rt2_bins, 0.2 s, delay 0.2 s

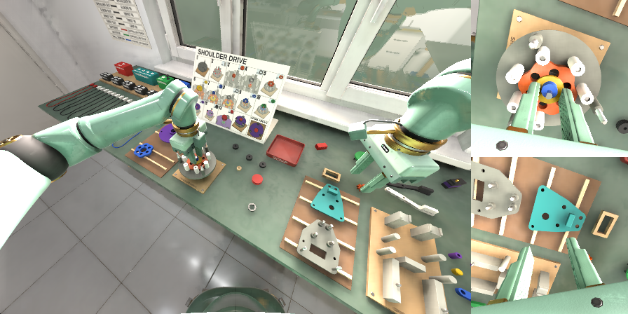R 406 -302 172, -1 0 -100, 100 0 -1, 40. L 547 133 82, 0 1 -100, 90 -44 0, 24. Base. Head 0 51. Camera 212 0 495, 63 0 -78, 0 -100 0

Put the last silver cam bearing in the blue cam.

0 128 118 127 128 128 128 162 128 128 150 128 128 128 198 128 128 128 128 128
